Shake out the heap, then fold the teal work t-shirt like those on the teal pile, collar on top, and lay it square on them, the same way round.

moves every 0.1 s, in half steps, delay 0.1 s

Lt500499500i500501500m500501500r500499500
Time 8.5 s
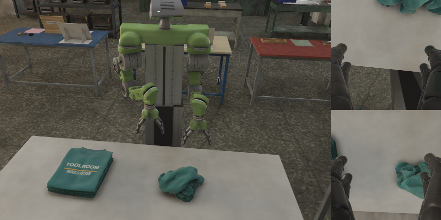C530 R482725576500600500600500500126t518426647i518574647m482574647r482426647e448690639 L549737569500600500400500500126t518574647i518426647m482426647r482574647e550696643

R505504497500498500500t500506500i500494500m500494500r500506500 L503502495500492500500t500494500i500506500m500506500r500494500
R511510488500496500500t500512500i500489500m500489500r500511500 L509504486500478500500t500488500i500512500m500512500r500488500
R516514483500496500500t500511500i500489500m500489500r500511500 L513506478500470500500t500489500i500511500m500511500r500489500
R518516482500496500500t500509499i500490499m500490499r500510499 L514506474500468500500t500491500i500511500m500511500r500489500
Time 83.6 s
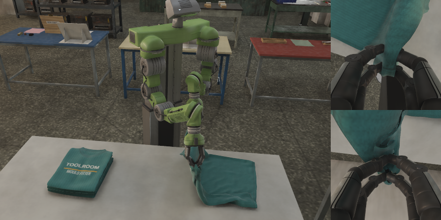C530 R538716496504590458599500510000t518500646i518508648m482506646r482495646e502696582 L547716583507595470402500479000t518506647i518492648m482493648r482504646e565698663

R511498505 L504498505 B501502494
R514498504500496500500 L504498505500496500500 B501502492
R516500505500496500500 L503498507500496500500 B501502491
R517498506500496500500 L503498509500496500500 B502503489
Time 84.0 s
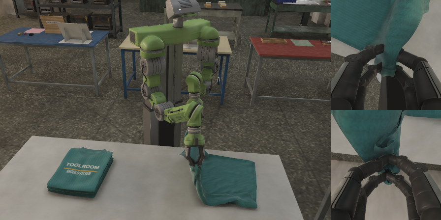C530 R538716496504591458599500510000t518500646i518508648m482506646r482495646e502695582 L547716583507595470402500479000t518506647i518492648m482493648r482504646e566698662

R518498505500496500500 L505500508500496500500 B502503488
R522498507500494500500 L506500509500494500500 B502504486
R525498508498492499500 L506500509500494500500 B502504485
R525498508498492499500 L507498509500494500500 B503504484
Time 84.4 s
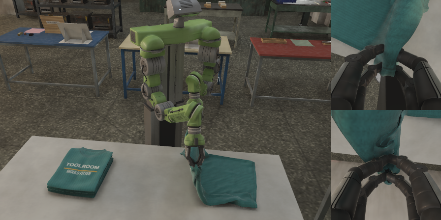C530 R538716496504591458599500510000t518500646i518508648m482506646r482495646e503695582 L547716583507595470402500479000t518506647i518492648m482493648r482504646e568698662

R528498507500494500500 L508498509500492500500 B503504483
R530498508500494500500 L506498510500492500500 B503505481
R532498508500492500500 L506500510500492500500 B503505480
R534498509500490500500 L508500511500492500500 B503505479
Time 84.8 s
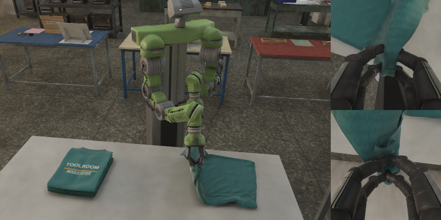C530 R539716496504591458599501510000t518500646i518508648m482506646r482495646e503695582 L547716583507595470402500479000t518506647i518492648m482493648r482504646e571697660

R536498509501490498500 L510498512500492500500r500454461 B503506478
R538498510499492497500 L510498512500492500500 B503506478
R539498512498492499500 L509500513500490500500 B504506477
R539498511500490500500 L509500513500490500500 B504506476
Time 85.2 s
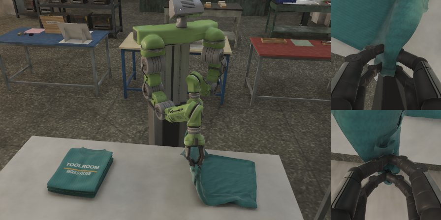C530 R539716496505591458599500510000t518500646i518508648m482506646r482495646e504694583 L547716583506595470402500479000t518506647i518492648m482493648r482504646e575697659

R538498508500490500500 L509498510500490500500 B504506475
R540498508500490500500 L509498510500490500500 B504506476
R539498511500490500500 L508500512500490500500 B504507476
R540498513500488500500 L510500514501490498500 B504507475
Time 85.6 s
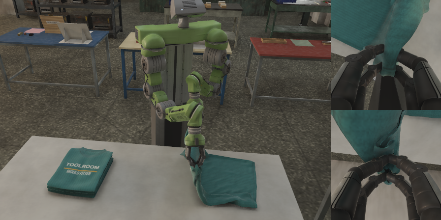C530 R539716495504591458599500510000t518500646i518508648m482506646r482495646e504694583 L547716583506595469402500479000t518506647i518492648m482493648r482504646e580697656

R540498512498488499500 L512500515501490498500 B503506474
R541498511499490497500 L510498514500490500500 B503506474
R539498510501490498500 L509498513500490500500 B504507475
R539498509500490500500 L507500512500490500500 B504507475
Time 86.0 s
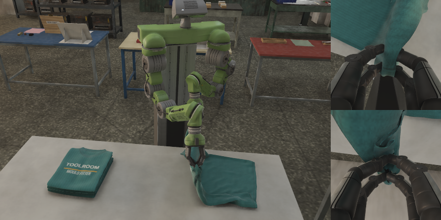C530 R539716496504591458599500511000t518500646i518508648m482506646r482495646e505694584 L547716583507595470402500479000t518506647i518492648m482493648r482504646e584696653

R541498509500490500500 L510500511500490500500 B504506475
R539500510500490500500 L510500511502490500500 B504506476
R537498510500490500500 L509498512500490500500 B504506477
R537498510500490500500 L508498512500492500500 B503506477
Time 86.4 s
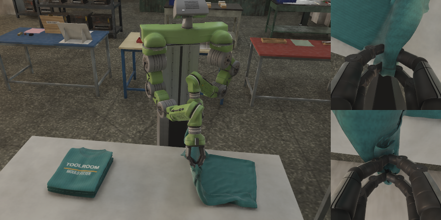C530 R539716496504591458599500511000t518500646i518508648m482506646r482495646e506693585 L547716583506595470402500479000t518506647i518492648m482493648r482504646e588696650

R535496511498492500500 L508500514500492500500 B503506478
R533498510498492498500 L508500512500492500500 B503506478
R533498509500492498500 L508500511500492498500 B503505479
R531500508500492500500 L507500509500492498500 B503505480
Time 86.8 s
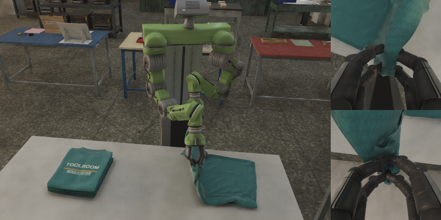C530 R539716496504590458599500511000t518500646i518508648m482506646r482495646e507692586 L547716583506595470402499479000t518506647i518492648m482493648r482504646e593695646

R527500507500492500500 L505500509500492500500 B503505482
R525498507500492500500 L505498509500492500500 B503504483
R525496506500494500500 L507498509500494500500 B503504484
R523498508500494500500 L505498508500496500500 B502504485
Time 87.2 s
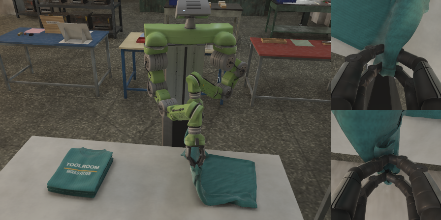C530 R539716496504591458599500511000t518500646i518508648m482506646r482495646e508692586 L547716583507595470402500478000t518507647i518492648m482493648r482504646e595694643

R520498505500494500500 L503498508500496500500 B502504487
R518498505 L504498508500494500500 B502503488
R516498505498496498500 L504500506 B502502490
R514500505498496498500 L502500506500496500500 B501502491
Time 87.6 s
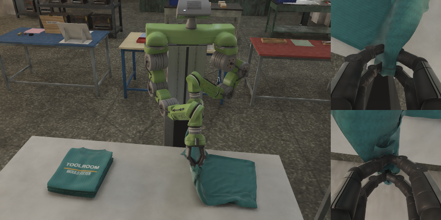C530 R539716496504591458599501510000t518500646i518508648m482506646r482495646e508691586 L547716583506595470402500479000t518507647i518492648m482493648r482504646e598694640

R510498504500496500500 L500500506 B501502493
R506498504 L500498506500498500500 B501502494
R506498504 B501501496
B500501497
